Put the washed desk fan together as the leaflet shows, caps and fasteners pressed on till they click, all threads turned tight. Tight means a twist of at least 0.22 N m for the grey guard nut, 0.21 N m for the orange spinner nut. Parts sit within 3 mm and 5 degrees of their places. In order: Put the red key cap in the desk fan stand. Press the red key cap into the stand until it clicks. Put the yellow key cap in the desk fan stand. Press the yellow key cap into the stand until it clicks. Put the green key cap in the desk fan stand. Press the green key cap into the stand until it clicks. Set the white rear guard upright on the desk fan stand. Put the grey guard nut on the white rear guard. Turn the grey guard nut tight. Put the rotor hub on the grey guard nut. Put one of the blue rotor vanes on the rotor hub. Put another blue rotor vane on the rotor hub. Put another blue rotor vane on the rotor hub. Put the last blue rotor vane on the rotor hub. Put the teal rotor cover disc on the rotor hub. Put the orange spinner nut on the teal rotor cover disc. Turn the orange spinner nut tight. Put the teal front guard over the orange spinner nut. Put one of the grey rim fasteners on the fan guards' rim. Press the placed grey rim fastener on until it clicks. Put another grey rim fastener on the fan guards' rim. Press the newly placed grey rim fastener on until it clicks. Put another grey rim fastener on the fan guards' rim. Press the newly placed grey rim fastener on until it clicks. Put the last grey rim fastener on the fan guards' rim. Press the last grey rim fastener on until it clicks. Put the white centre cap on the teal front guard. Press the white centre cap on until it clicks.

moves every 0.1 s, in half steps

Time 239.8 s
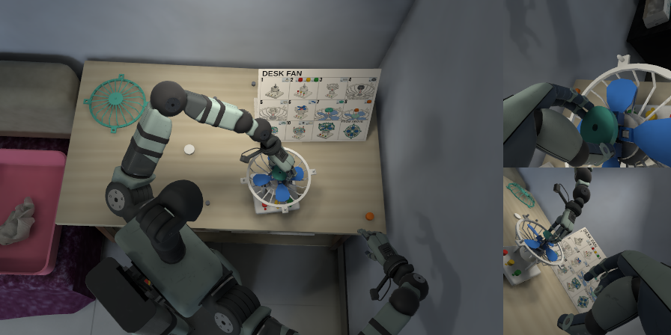C569 R601815320484592536463461584035t512507604i513572605m506537562r491534555e570785235 L544844383501600500415501552046t513489605i520430606m505432605r492464547e463758398

L498508499
L497508501t499488498i500506499
L497506501
L496510500
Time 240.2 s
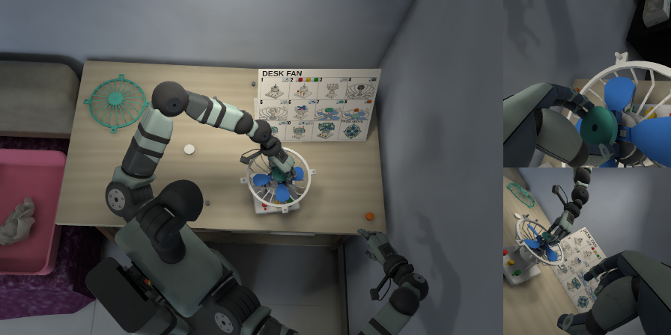C569 R601815320484592536463461584035t512507604i513572605m506537562r491534555e570785235 L544846383501600500415501553046t512490604i520430605m505432605r492464547e463759399

L496514500
L496520500
L497522501
L498514499
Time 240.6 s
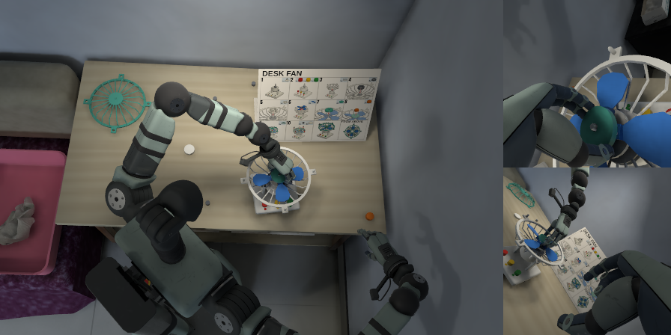C569 R601815320484592536463461584035t512507604i513572605m506537562r491534555e570785235 L544850383501600500415501552046t511490604i520431605m505432605r492464547e465761400

L498504499t502488499
hold
hold
hold
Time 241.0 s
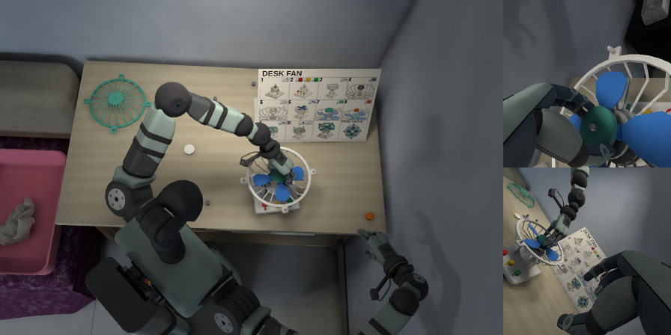C569 R601815320484592536463461584035t512507604i513572605m506537562r491534555e570785235 L544850383501600500415501552046t512490604i520431605m505432605r492464547e465761400

Rt500498501i501503501m499500504
Rt500493501i503508501m499503519
Rt500487500i505512500m499521536
Rt500486498i505513498m500541536
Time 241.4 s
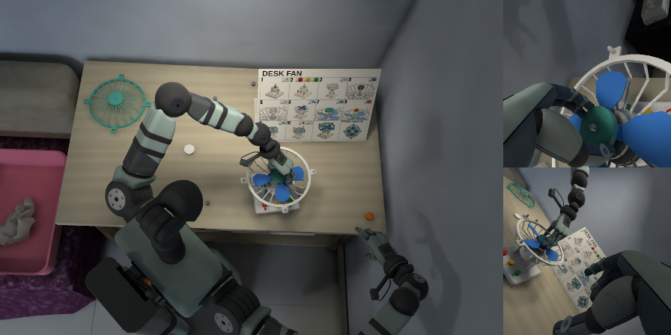C569 R601815320484592536463461584055t512497605i516583606m504546591r491534555e570785235 L544850383501600500415501552046t512490604i520431605m505432605r492464547e465761400

Rt500490498i504509498m500549523
Rm501532507
Rm501517500
Ri501501500
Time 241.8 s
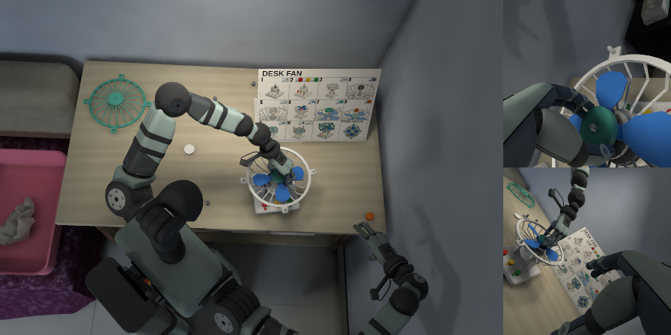C569 R601815320484592536463461584081t512490603i519589604m505586605r491534555e570785235 L544850383501600500415501553046t512490604i520431605m505432605r492464547e465761400

hold
Rm500501500 Lt501489499i499504500m500506499
Lt501495500i500502500m500503499
Lt500501500i501500500m500499500
Li500499500
Lm500499500
Lt500501500i499499500m500499500
Lt500502500i500498500m500498500
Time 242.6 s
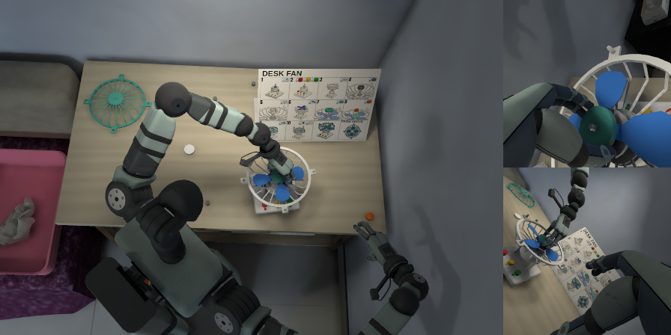C569 R601815320484592536463461584081t512490603i520589604m505590605r491534555e570785235 L544850383501600500415501553050t512492604i520429605m505430605r492464547e465761400

L497498501t500506500i500494500m500494500r500501501
Lt500506500i500494500m500493500r500501504
Li500497500m500495500r500502505
Lr500501505
